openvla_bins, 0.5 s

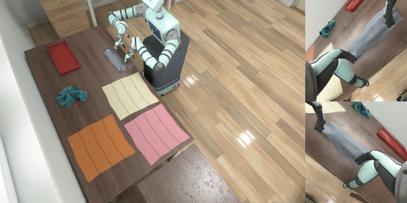R -293 -482 1551, 19 49 85, -82 56 -14, 66, tips 13 0 105, 18 78 105, 3 79 106. L -198 -366 1487, 10 35 93, 82 -56 12, 66, tips 13 0 104, 17 -79 105, 3 -79 105. Base. Camera 1965, 5 -49 -87

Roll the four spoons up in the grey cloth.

97 105 126 95 137 126 210 128 128 128 128 128 128 128 128 128 111 131 112 121 118 133 208 128 128 128 128 128 128 128 128 128 128 128 128
